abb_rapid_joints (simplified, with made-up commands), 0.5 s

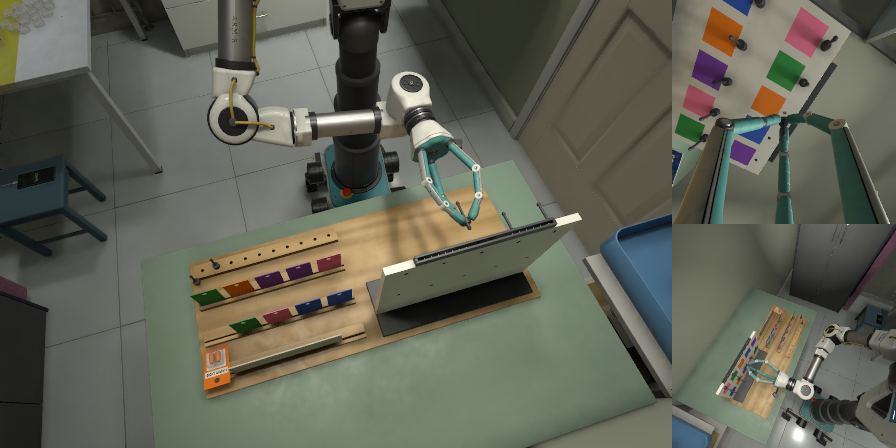R joints 41 20 -96 106 -51 -84 96, 557 98 254, 99 14 -2, 2 0 100, 10, tips 0 -12 199, 9 5 199, -10 6 199. Torso joints 455. Base. Camera 851 -149 889, -44 3 -90, 13 99 -4
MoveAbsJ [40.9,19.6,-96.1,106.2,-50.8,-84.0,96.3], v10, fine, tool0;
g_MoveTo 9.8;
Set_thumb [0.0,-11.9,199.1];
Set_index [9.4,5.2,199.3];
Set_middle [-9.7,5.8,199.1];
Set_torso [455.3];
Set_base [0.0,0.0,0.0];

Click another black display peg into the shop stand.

MoveAbsJ [41.7,19.2,-95.5,103.9,-50.9,-82.4,97.4], v40, fine, tool0;
g_MoveTo 0.0;
Set_thumb [0.0,-1.5,195.9];
Set_index [-4.6,-4.3,192.7];
Set_middle [4.5,-1.9,193.0];
